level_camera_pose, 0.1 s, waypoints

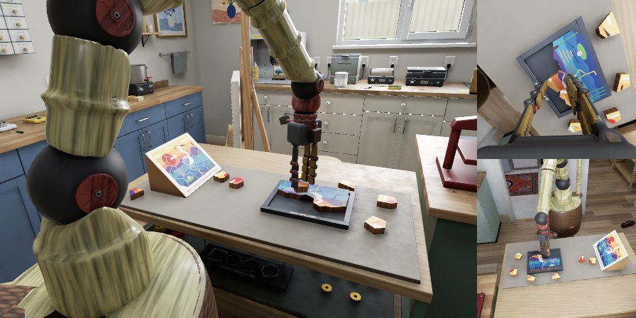R 174 401 808, -1 100 0, 79 0 62, 45. Base. Camera 1359, -1 38 93, 100 3 0
R544600452499600500579500562045 B500500500

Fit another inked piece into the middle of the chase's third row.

R547606449500600500578500562037 B500501500
